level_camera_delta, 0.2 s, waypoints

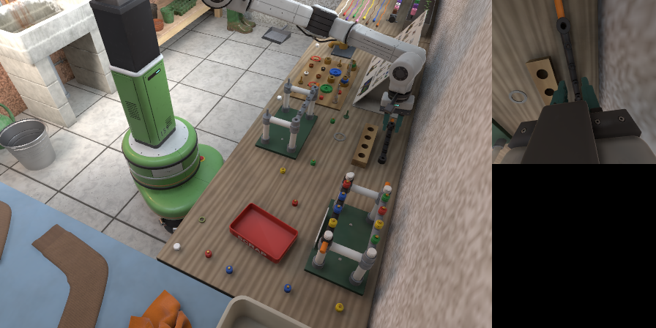R 514 758 874, 12 99 -6, 90 -14 -42, 30. Base. Camera 837, 1 74 68, 100 -1 0

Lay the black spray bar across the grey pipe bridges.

R500515500 B500500500
